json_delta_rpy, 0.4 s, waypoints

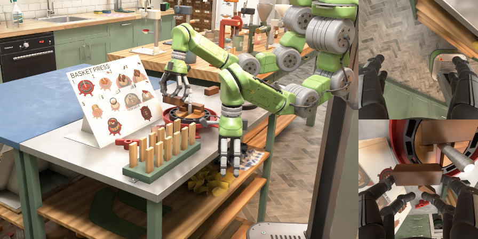R 605 -56 138, 16 23 -96, -82 57 0, 84, tips 19 -51 146, 18 49 146, -18 13 142, -18 -14 142. L 404 428 90, 0 0 -100, 0 -100 0, 126, tips 18 74 147, 18 -74 147, -18 -74 147, -18 74 147. Base. Camera 521 1514 630, 3 -93 -36, -100 -4 2

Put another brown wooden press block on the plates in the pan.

{"right": {"position": {"x": -51.7, "y": 25.8, "z": -27.8}, "rotation": {"roll": 0.5, "pitch": -0.5, "yaw": 4.7}, "grip": 0.54, "thumb": {"thumb_x": -0.1, "thumb_y": 23.8, "thumb_z": -2.5}, "index": {"index_x": 0.0, "index_y": -35.2, "index_z": -5.9}, "middle": {"middle_x": 0.0, "middle_y": 0.3, "middle_z": 0.1}, "ring": {"ring_x": 0.0, "ring_y": -0.2, "ring_z": 0.1}}, "left": {"position": {"x": -0.8, "y": -0.1, "z": 0.5}, "rotation": {"roll": 0.0, "pitch": -0.1, "yaw": 0.0}}, "base": {"forward": -0.1, "left": -0.2, "turn_left": 0.0}}
